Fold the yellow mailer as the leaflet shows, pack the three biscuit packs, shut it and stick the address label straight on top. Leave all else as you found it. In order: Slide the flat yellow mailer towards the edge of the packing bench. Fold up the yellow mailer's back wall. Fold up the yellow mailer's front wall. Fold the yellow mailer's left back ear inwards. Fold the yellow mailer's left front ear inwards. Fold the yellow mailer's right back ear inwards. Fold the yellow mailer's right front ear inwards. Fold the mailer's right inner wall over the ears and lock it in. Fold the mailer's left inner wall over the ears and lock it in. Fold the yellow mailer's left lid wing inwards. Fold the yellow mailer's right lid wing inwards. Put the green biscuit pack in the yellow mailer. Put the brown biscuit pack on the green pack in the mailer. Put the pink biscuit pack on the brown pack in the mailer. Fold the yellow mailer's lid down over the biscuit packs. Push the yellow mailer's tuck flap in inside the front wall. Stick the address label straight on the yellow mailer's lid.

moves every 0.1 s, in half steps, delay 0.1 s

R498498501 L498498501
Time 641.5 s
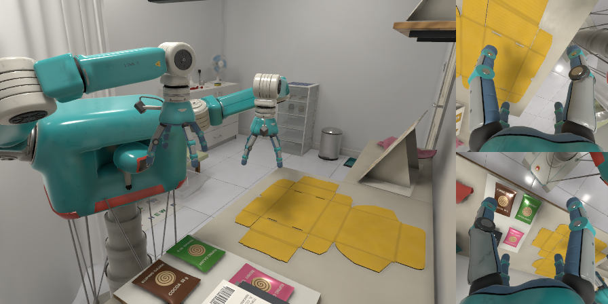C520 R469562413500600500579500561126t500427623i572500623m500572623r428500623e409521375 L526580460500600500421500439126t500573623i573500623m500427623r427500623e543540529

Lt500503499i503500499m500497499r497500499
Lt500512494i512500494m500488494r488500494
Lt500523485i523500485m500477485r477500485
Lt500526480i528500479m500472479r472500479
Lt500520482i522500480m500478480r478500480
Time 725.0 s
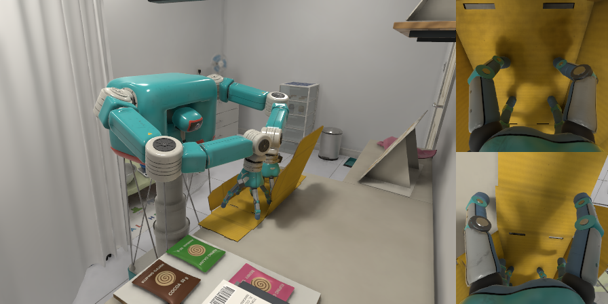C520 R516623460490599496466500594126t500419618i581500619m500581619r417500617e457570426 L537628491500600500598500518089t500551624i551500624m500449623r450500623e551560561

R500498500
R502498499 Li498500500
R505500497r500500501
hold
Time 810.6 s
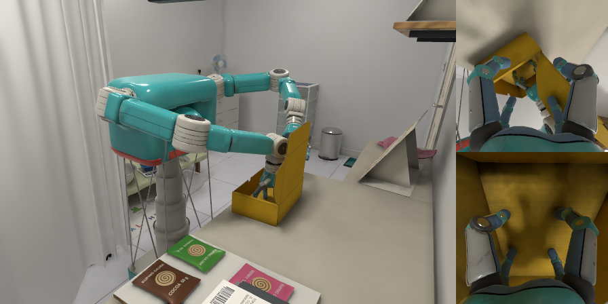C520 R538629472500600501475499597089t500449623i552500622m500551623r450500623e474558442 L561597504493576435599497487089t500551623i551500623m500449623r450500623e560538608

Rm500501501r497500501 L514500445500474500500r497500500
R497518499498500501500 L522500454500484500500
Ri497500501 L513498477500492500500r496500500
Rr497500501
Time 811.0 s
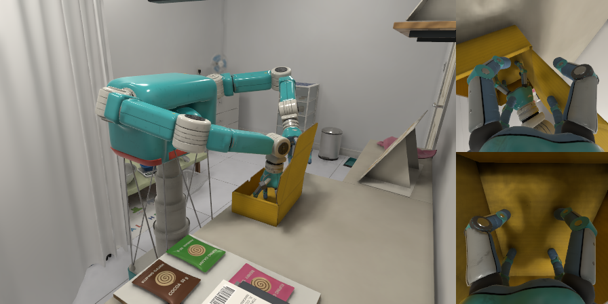C520 R538628472500600500475500597089t500449623i552500623m500551623r450500623e474558442 L562597494507576435600498508089t500551623i551500623m500449623r451500623e561536598

L503498501
Ri496500501 Lr495500500
Rr496500501
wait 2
Lr496500500
Rm500502500
Lr496500500
Rr495500500
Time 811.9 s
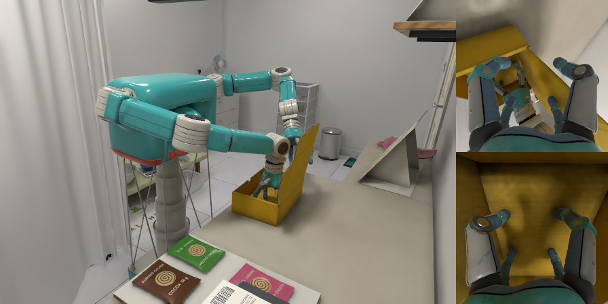C520 R538628472500600500475500597089t500449623i552500623m500551623r450500623e474558442 L562597493507575435600498509089t500551623i551500623m500449623r449500623e561536597

Ri495500500
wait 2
Ri495500501m500502500
Rr494500500
hold
Ri494500501 Lr497500499
hold
L496498519500512500500
L489498553500528500500
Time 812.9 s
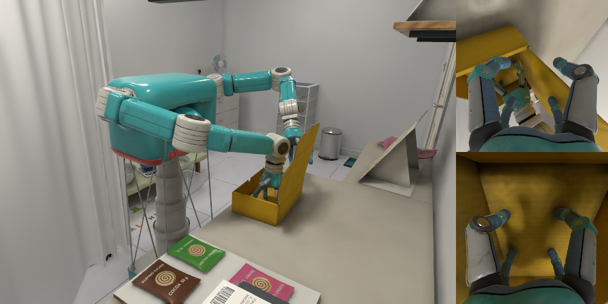C520 R538628472500600500475500597089t500449623i552500623m500551623r449500623e474558442 L562597493507575435600498509089t500551623i551500623m500449623r448500623e561536597

R492494498m500502500 L496498567500540500500e497520569
R483458492 L512498559500544500500r499500500
R479420490i499500500r498500500 L515496552503538501500e497538550
R475400490i503500500m500499500r503500500 L501494557504526499500r502500501
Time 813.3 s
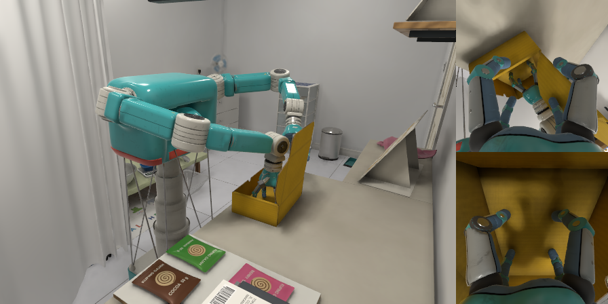C520 R536626471499600500475500597090t500449623i547500624m500552623r445500623e473555440 L562597505491576435599498483089t500551623i551500623m500449623r446500623e560539609

R468406488r504500500 L483494566508506497500
R461418478i503500499r504500500 L467494574512486497500
R447438463 L455496551523474499500r502500500
R434458450 L451504506539468501500
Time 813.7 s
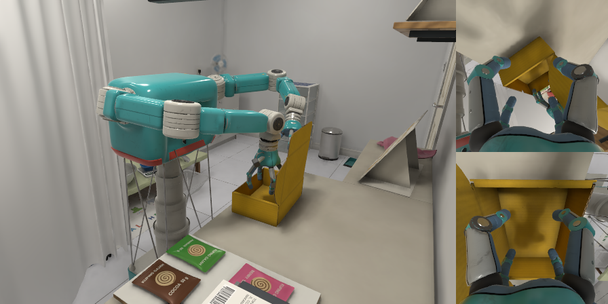C520 R530607468500600500475500597090t500449623i550500624m500552623r447500623e467544432 L560596519488579441597498478089t500551623i551500623m500449623r448500623e558538621

R435472435506490494500i501500500 L452510471550464500500
R449482419515470483500 L452512460554464498500
R460484414521454474500 L451510463554464498500e501466356
R463484412522448471500 L451510463553464501500
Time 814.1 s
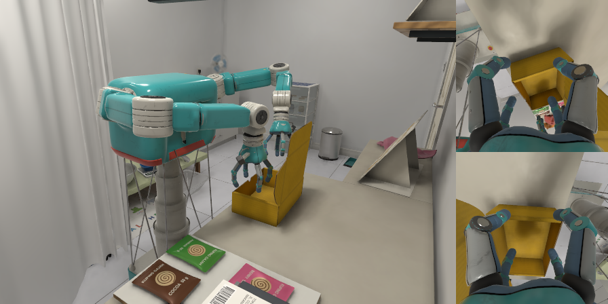C520 R518600454506600505466497594090t500449623i551500623m500552623r448500623e451541417 L550599517500595468600501503089t500551623i551500623m500449623r449500623e560531603

R463484412521446470500 L453512450543470500500
R465486410521446470500 L454514430524482501500
R471486412521448470500 L459514417510494501500
R480486415519450471500 L467512409
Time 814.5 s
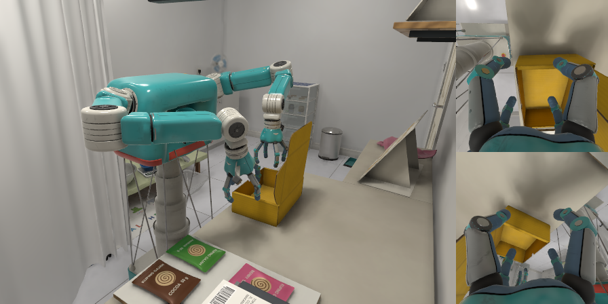C520 R510597435521594526432495573090t500449623i551500623m500552623r448500623e428545406 L540602506503600498597498524089t500551623i551500623m500449623r449500623e556529574

R507492423520462475500 L479512406
R548498438520480482500 L493514409
R574504452517494486500 L505524427
R579504460516500487500 L512540453
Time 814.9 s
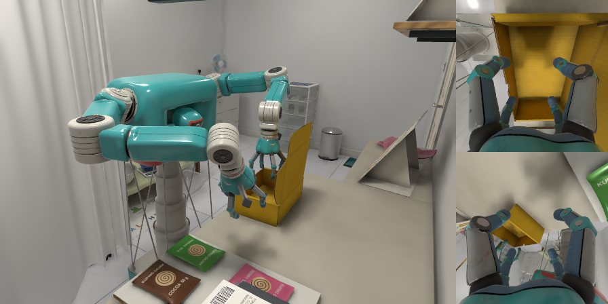C520 R513595419528584547415499552090t500449623i551500623m500552623r448500623e426551406 L536605486502600500597498524089t500551623i551500623m500449623r449500623e548534555

R572504464513500491500 L514552474
R545502478508500495500 L517564482
L522574483
L516564487
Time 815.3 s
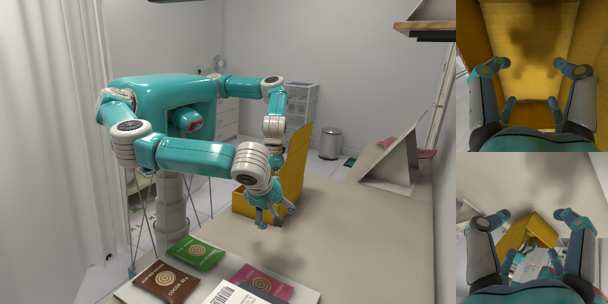C520 R528597412532577555414500551090t500449623i551500623m500552623r448500623e444555413 L539617478502600500597498524089t500551623i551500623m500449623r449500623e544543548

L506548494
L502536499
R502498503 L500530500
R513500520 L498526501
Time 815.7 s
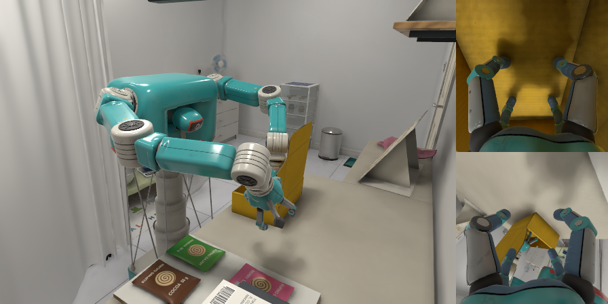C520 R527597412533577555414500551090t500449623i551500623m500552623r448500623e444555413 L541628476502600499597498523089t500551623i552500623m500449623r449500623e541551545

R526502540
R525502548
R512500547 Li499500502m500500502
R486498540 L499524503499498496500
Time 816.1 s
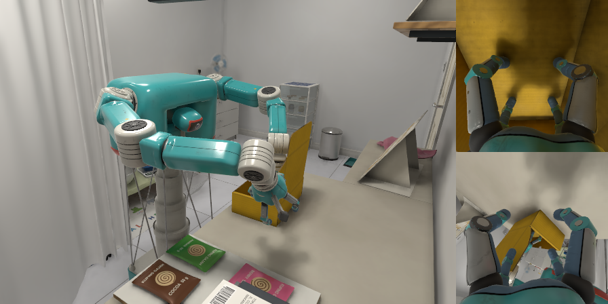C520 R531597419533577555414500551090t500449623i551500623m500552623r448500623e445556414 L541628476501600499597499523089t500551623i552500622m500449622r449500623e541552545

R463496539
R459494544500502500500 Li499500502
R467494552500504500500 Li499500502r500500501
R479496559501518502500e453486483 Lm500500502
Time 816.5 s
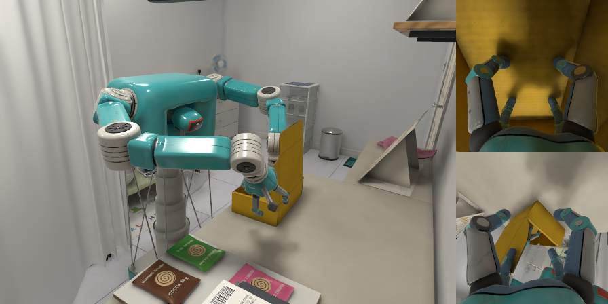C520 R526597428534577554415501552090t500449623i551500623m500552623r450500623e436556409 L541628476501600500597499523089t500551623i552500622m500449623r449500623e541552545

R487498564501532502500r496500500
R500498565500542500500r493500500
R515500562500548500500r491500500
R528500553500552500500r489500500
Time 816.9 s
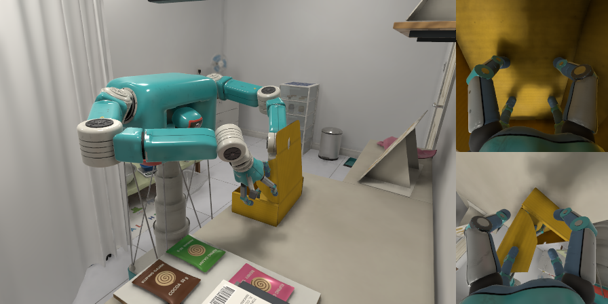C520 R523596441544577545428500569090t500449623i551500623m500552623r455500623e427552406 L541628476501600499597499523089t500551623i552500623m500449623r449500623e541552545

R540500546502550499500r489500500 Li498500502
R554500527502536499500r490500500 Lr499500500
R560502508500522500500r491500500
R544502498
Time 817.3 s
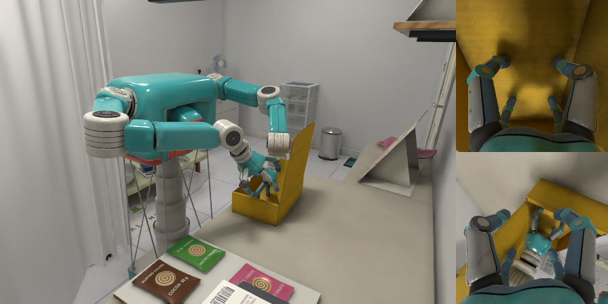C520 R530596450557577529455500589090t500449623i551500623m500552623r449500623e432548408 L541628476501600499597499524089t500551623i552500623m500449623r449500624e541552545

R518500498500504500500 Lm500499501
Rr496500499
Rr497500499
Rr499500499
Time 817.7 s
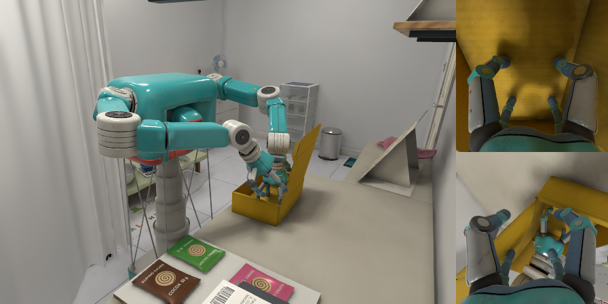C520 R535597450559577526460500591089t500449623i551500623m500552623r445500623e437549409 L541628476501600500597499524089t500551623i551500623m500449623r449500623e541552545

hold
Rr500500501
Rr501500500 Lr499500499
hold
Rr502500500
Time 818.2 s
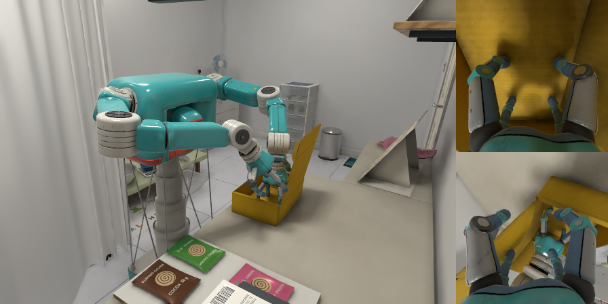C520 R535597449559577526459500591089t500449623i551500623m500552623r445500623e437549409 L541628476501600500597499524089t500551623i551500623m500449623r449500623e541552545

Rr502500500 Lr500500501
Lr501500501
Rr502500500
Rr502500501 Lr501500500
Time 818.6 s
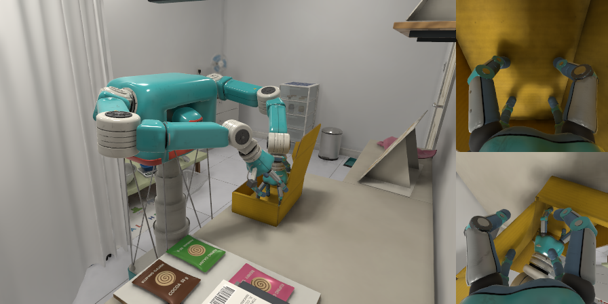C520 R535597449559577526459500591089t500449623i551500623m500552623r447500623e436549409 L541628476501600500597499524089t500551623i551500623m500449623r448500623e541552545

Li498500501
hold
Rr501500500
Rr501500500 Lr501500500
hold
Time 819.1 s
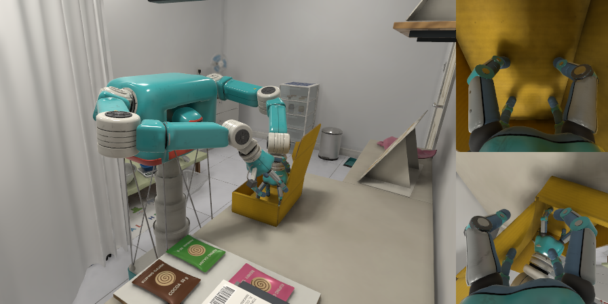C520 R535597449559577526459500591090t500449623i551500623m500552623r449500623e436549409 L541628476501600500597499524089t500551623i551500623m500449623r448500623e541552545

hold
R467498490500482500500 Lr502500500
R436496480498464501500
R441496465498454501500r499500500 Lm500499500
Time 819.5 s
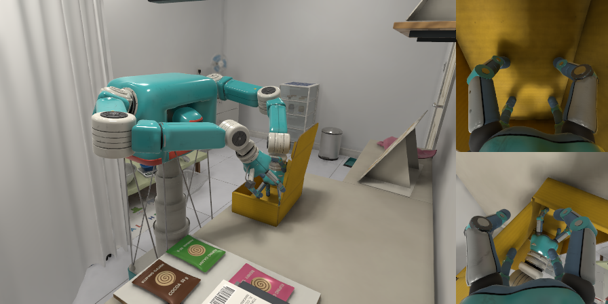C520 R530597448556577531452500588090t500449623i551500623m500552623r450500623e434549408 L541628476500600500597500524089t500551623i551500623m500449623r448500623e541552545

R458496461501452502500
R458496465499468503500 Lr501500500
R446496476496486505500 Lr501500500
R429496490493506507500 Lm500499501r500500501
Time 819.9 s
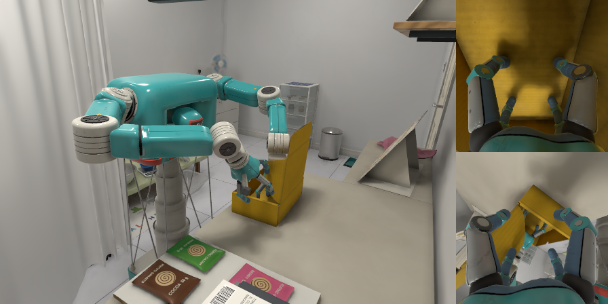C520 R519596441545578544430500572090t500449623i551500623m500552623r449500623e425551406 L541628476501600500597499524089t500551623i552500623m500449623r449500623e541552545

R421498500492520510500
R446498502496516508500
R484498501499506503500
hold
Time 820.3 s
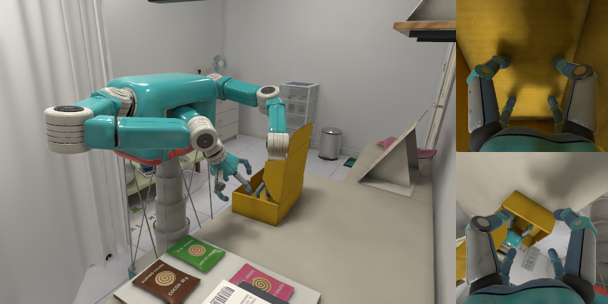C520 R506595441545582536437500578090t500449623i551500623m500552623r449500623e413545404 L541628476501600500597499524089t500551623i552500623m500449623r449500623e541552545

Lr499500500
hold
R502500499 Lm500499502
R503502498
R504502495
hold
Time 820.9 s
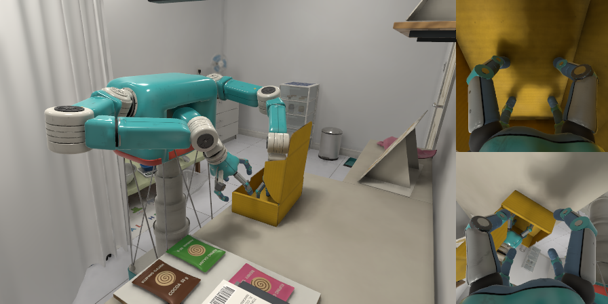C520 R507596441545582536437500578090t500449623i551500623m500552623r449500623e413545404 L541628476501600500597499524089t500551623i552500623m500449623r449500623e541552545

R502500499
hold
hold
R497498509493498507500t500492500i508500500m500507500r492500500 L491510508i497500502
R492496520485494514500t500484500i516500500m500516500r484500500 L484496515
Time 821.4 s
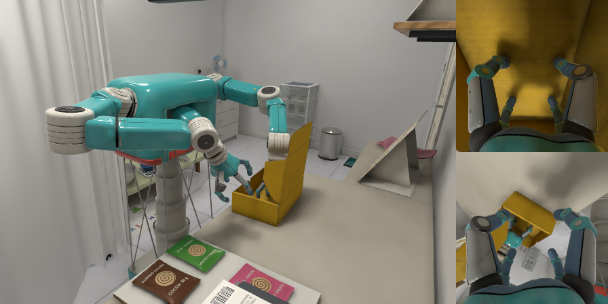C520 R507596441544582536437500578090t500449623i551500623m500552623r449500623e413545404 L541628476501600499597500524089t500551623i551500623m500449623r449500623e541552545

R492494527482492517500t500477498i523500498m500523498r476500498 L479490526
R487494528484492515500t500478495i525500493m500525493r475500493 L480486535i501500500m500498500
R487496528484492515500t500485495 L493486540i502500499m500500499
R489496527484492515500t500490496i510500495 L509492547m500501499
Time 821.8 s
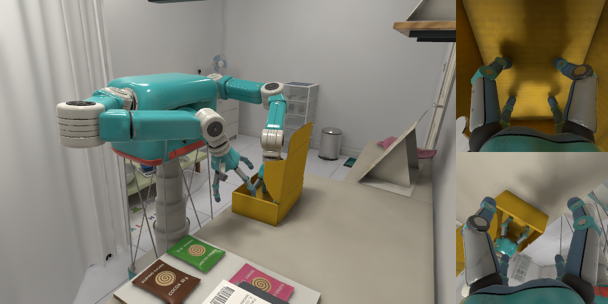C520 R504596446532591527433502574126t500424620i576500620m500576620r424500621e419542405 L538626482503600499597498524090t500551623i549500625m500448624r449500623e545548549

R490496528485492517500i504500498m500504498 L522496552i502500499m500501499
R489496527483492518500t500497498r498500499 L525496553
R489496527482492517500t500500499 L523498550500502500500
R489496527484492515500t500501500 L519498547
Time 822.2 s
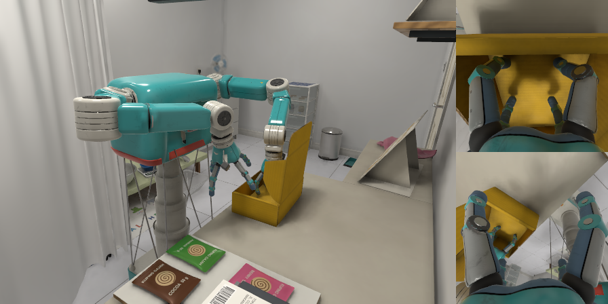C520 R502596451519597517428502569126t500416617i583500617m500583617r417500617e427539407 L542625492503600499597497524089t500551623i551500624m500449623r449500623e551545558

R488498525484492515500 L517498548
R488498522484490515500 L517498548
R490498518484490515500 L516498547501502502500
R489500512485492517500e535484517 L518498546
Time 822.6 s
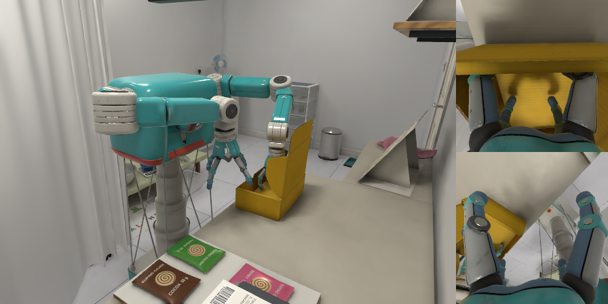C520 R499595456507600506423501564126t500417617i583500617m500583617r417500617e436536410 L547625503503600499597497523089t500551623i551500623m500449623r449500623e555543567

R489502505490488511500 L518498546500502500500
R488502500494482506500 L517498548
R488504496498476501500 L516496547
R489506490500476500500 L516496547500502500500
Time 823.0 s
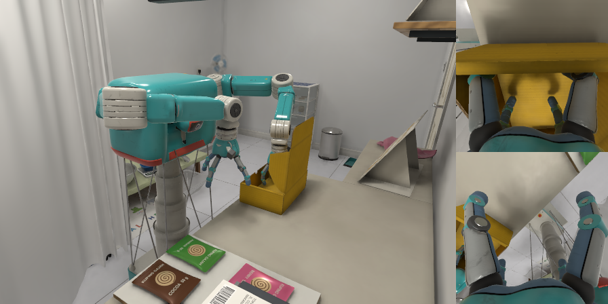C520 R497596456499600500417500556126t500417617i583500617m500583617r417500617e440534412 L550625512503600499598498522089t500551623i551500623m500449623r449500623e559542577

R489506483500476500500 L516498547e509490542
R488506479500476500500 L515498538e505490533
R490506478500476500500 L504490499e499492498
R490508478500476500500 L492478459
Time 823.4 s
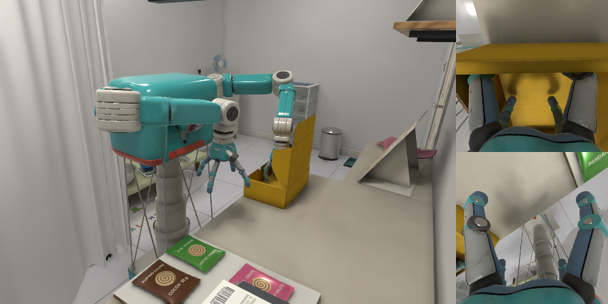C520 R495598452500600500408500540126t500417617i583500617m500583617r417500617e437535410 L554625521503600499598498521089t500551623i551500623m500449623r449500623e560540585

R489508476500476500500 L487452451
R488508479499478498500 L485428467
R492502491499486498500 L486414497
L488412525
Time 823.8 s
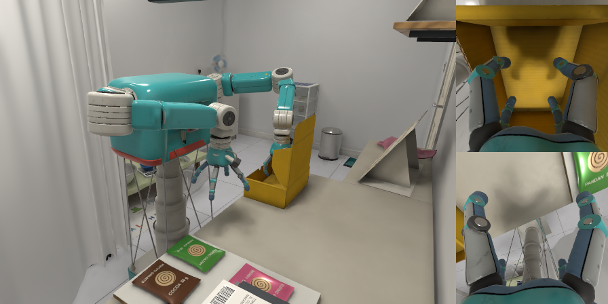C520 R493600448500600499403500524126t500417617i583500617m500583617r417500617e433537409 L551614512503600499598498521089t500551623i551500623m500449623r449500623e559536580

L492434560
L501460588
L517476599
L535480597
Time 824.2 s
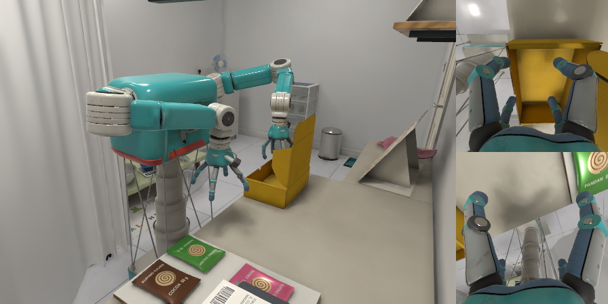C520 R493600448500600499403500523126t500417617i583500617m500583617r417500617e433537409 L551602526503600499598498521089t500551623i551500623m500449623r449500623e559527593

L551482589
L562480579e484490582
L570478574e482492571
L577476569e482494560
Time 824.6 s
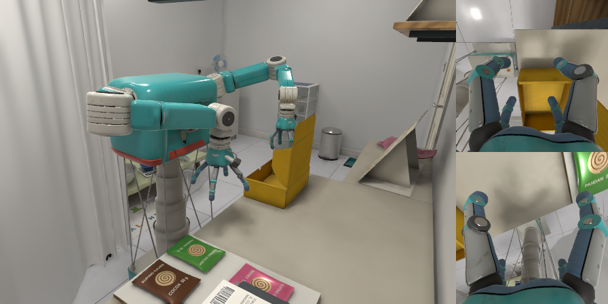C520 R493600448500600499403500523126t500417617i583500617m500583617r417500617e433537409 L563598545503600499598498521089t500551623i551500623m500449623r449500623e557525613

L579476565
L576476560
L547484539
hold
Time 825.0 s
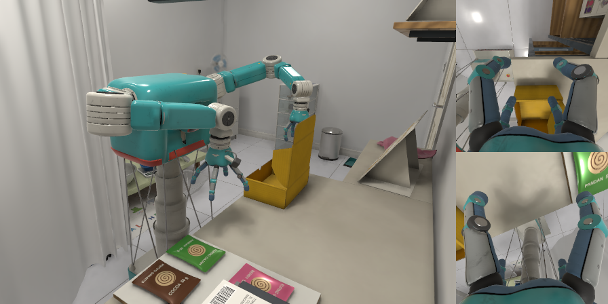C520 R493600448500600499403500523126t500417617i583500617m500583617r417500617e433537409 L579594558502600499598498521089t500551623i551500623m500449623r449500623e553524624

R499498498
hold
hold
hold
R497496502
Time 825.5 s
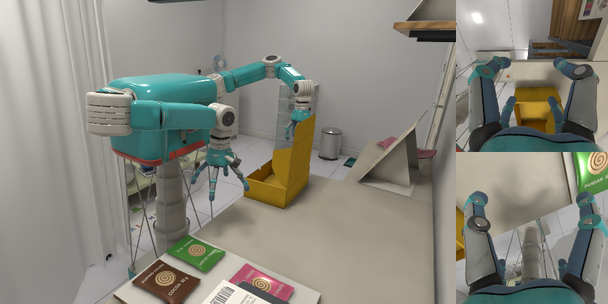C520 R493600447500600499403500523126t500417617i583500617m500583617r417500617e433537409 L579594559502600499598498521089t500551623i551500623m500449623r449500623e553524625

R495496503
hold
hold
R498496501
hold
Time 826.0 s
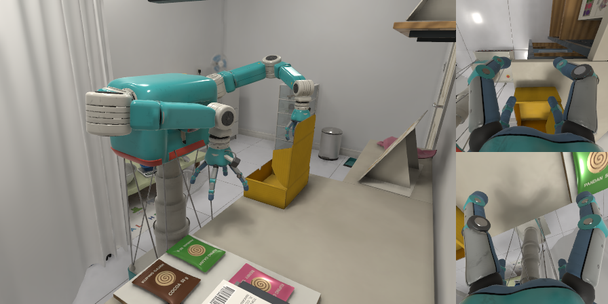C520 R493600448500600499403500523126t500417617i583500617m500583617r417500617e432537408 L579594559502600499598498521089t500551623i551500623m500449623r449500623e553524625

B503500500
B513500500
B526500500
B533500500
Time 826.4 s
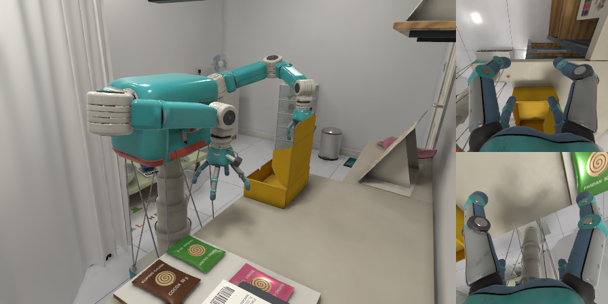C520 R495599446500600499403501523126t500417617i583500617m500583617r417500617e434537407 L582593557503600499598498521089t500551623i551500623m500449623r449500623e555524624

B528500500
B515500500
hold
hold
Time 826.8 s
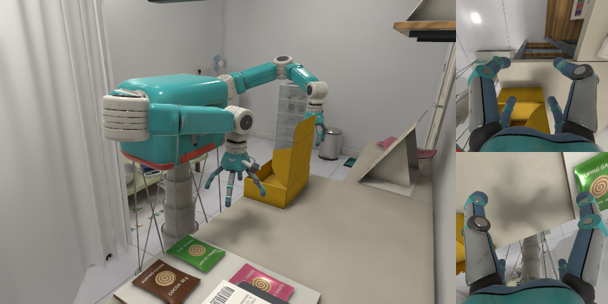C520 R504600440500600500403500523126t500417617i583500617m500583617r417500617e443537401 L591594551502600499598498521089t500551623i551500623m500449623r449500623e564524618

hold
hold
hold
hold
